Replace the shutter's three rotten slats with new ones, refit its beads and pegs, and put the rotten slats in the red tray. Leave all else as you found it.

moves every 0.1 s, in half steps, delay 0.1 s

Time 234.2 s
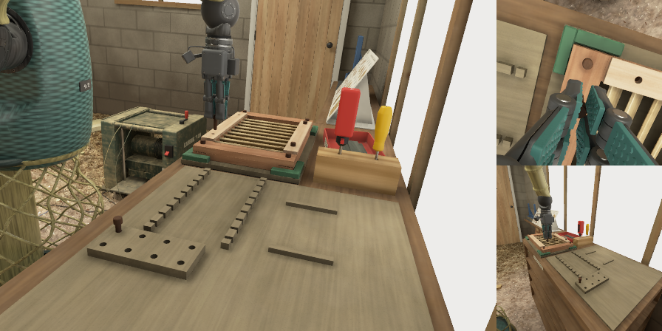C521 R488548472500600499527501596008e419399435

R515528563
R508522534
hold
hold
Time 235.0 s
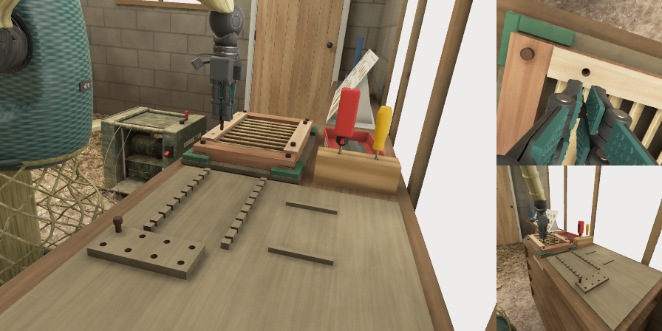C521 R490553487500600500527500596008e426402446

R475512509
R488516503
R496514502
R500512500
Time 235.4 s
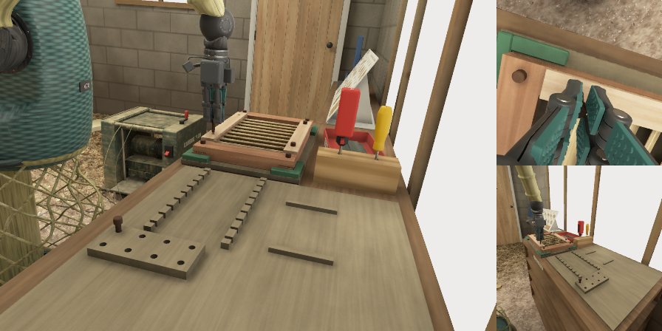C521 R485556488500600499527500596008e425401449

R500510500
R500512500
R498510501
R498506501
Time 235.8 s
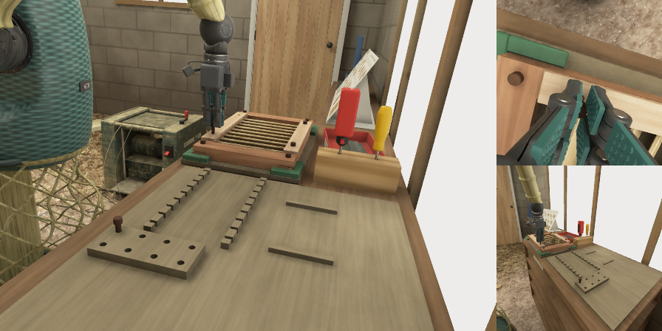C521 R485558488500600500527500596008e427402450

hold
hold
R500514500
R500524500
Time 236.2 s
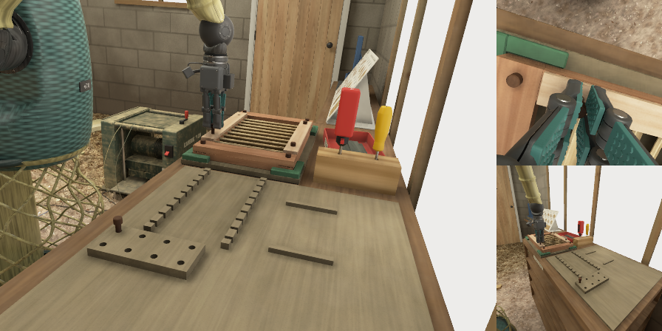C521 R485559488500600500527500596008e427403451

R500530500
R498528501
R500520500
hold
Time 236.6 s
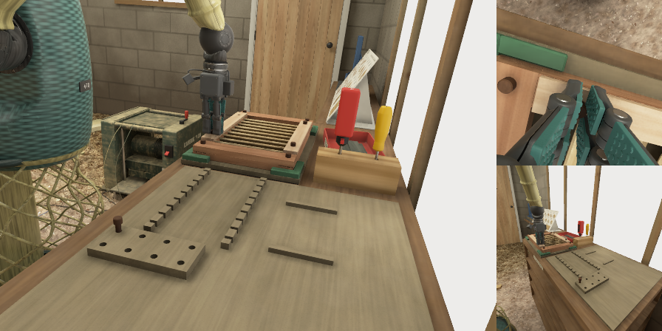C521 R485563488500600500527500596008e430405452

R500512500
hold
R500512500500500500516
R500504500
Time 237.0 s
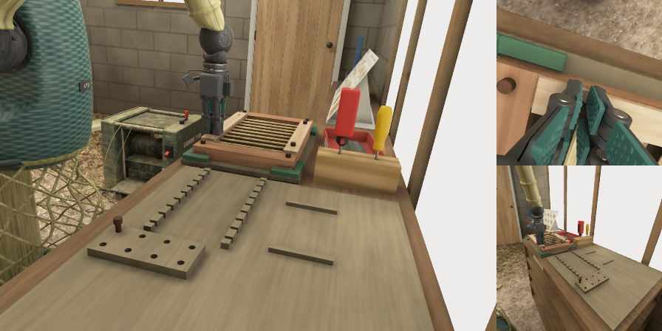C521 R485563488500600500527500596008e430405452

R500496500
hold
hold
hold
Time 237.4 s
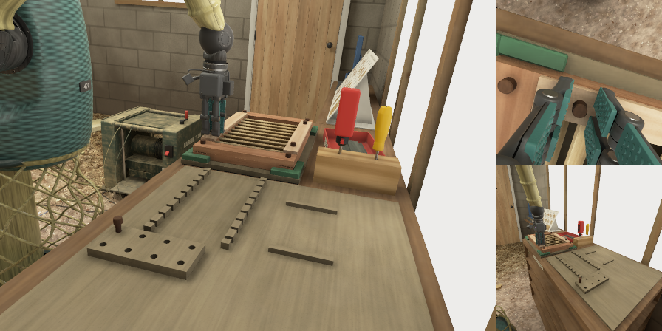C521 R485563488500600500527500596024e430405452

R500484500
R498468494500500500506
R491456469e466478456
R485452437e456474434
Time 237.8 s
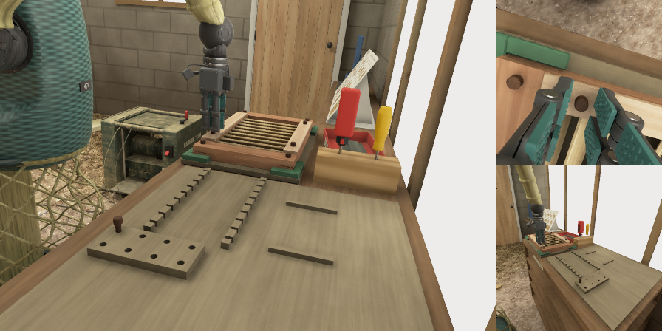C521 R484559487500600500527500596027e427403451

R480464408e453476422
R474480391e456484419
R472492386e459490420
R473498383e461494425
